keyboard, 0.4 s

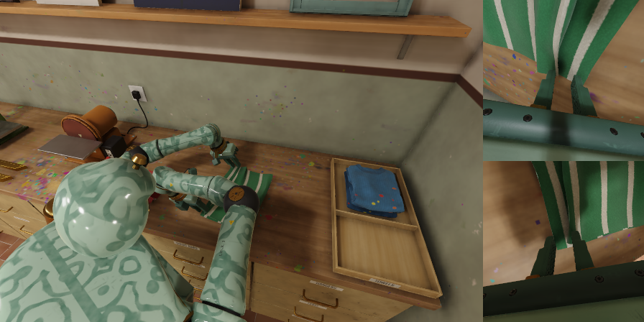R -158 712 498, 45 89 9, 85 -40 -35, 25. L -37 707 734, 47 88 8, -84 41 36, 25. Base. Camera 738, -1 68 73, 100 1 0

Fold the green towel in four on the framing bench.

R> a19 r10 w9 L> a22 r8 w9
